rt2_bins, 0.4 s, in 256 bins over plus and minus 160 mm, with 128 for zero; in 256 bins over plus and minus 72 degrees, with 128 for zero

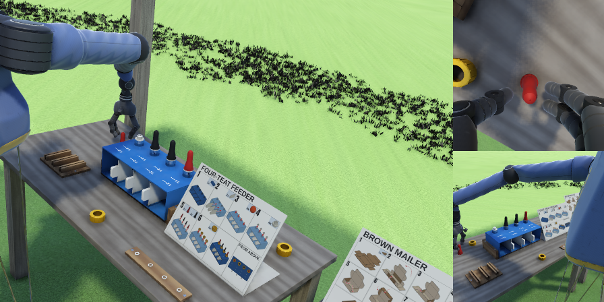R 968 -77 75, -1 0 -100, -11 99 0, 48, tips 0 -36 177, 15 34 178, -15 34 178. Base. Camera -1003 -1114 1093, 88 22 -43, 31 -94 14

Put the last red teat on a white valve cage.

0 128 128 98 128 128 128 174 128 128 128 128 128 128 128 128 128 128 128 128
